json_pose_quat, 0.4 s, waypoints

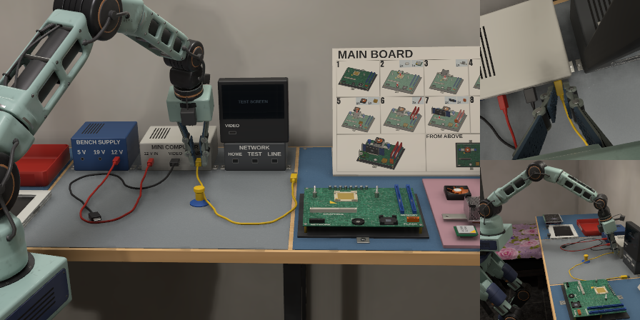R 729 -70 45, 32 7 -95, 24 -97 1, 14. Camera -880 -757 682, 88 32 -35, 33 -94 -4
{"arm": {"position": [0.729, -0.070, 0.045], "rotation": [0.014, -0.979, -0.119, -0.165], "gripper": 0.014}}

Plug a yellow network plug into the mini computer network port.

{"arm": {"position": [0.737, -0.068, 0.045], "rotation": [0.013, -0.977, -0.120, -0.178], "gripper": 0.001}}
